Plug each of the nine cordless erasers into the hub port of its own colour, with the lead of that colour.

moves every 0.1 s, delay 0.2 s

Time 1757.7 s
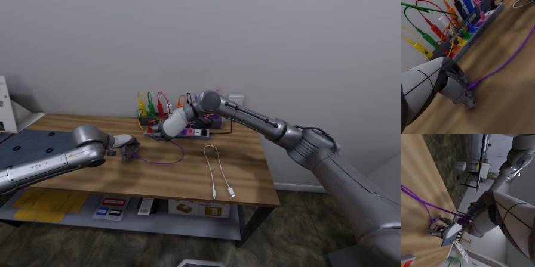C543 R457594351420548536462504408003t516537634i517564636m507549568r489546560e582583320 L418639361500600500458500409006t517465622i518433624m507453580r489457572e353578268 E504542

Rt504536483 Lt501495500i500505500
Rt504536483 Lt501495500i500505500
Rt504536483 Lt500497499i500502499r500500499
Rt504536483 Lt500493497i501506497m500500497r500500497
Rt504536483 Lt501490495i502510494
Rt504536483 Lt501490496i502510495m500500496r500500497
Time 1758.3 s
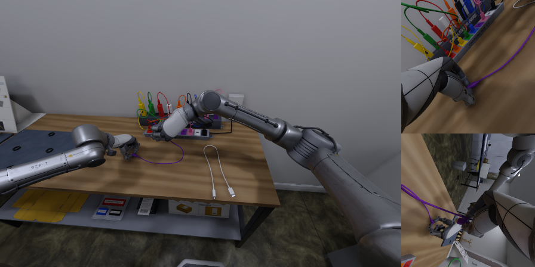C543 R457594351420548536462504408003t516537634i517564636m507549568r489546560e582583320 L417639361500600500458500409000t518461623i519437624m507453580r489457571e353578268 E504542

Rt504536483 L501498499t501490497m500500497r500500497
Rt504536483 L501492499t500490497m500500497r500500497
R504503501499502500500t504536483 L502483499t500490496m500500497r500500497
R510512507499506499500t504536483 L503473498t500490496m500500497r500499497
R517521513498511499500t504536483 L504468499499499497500t500490496m500500497r500499497
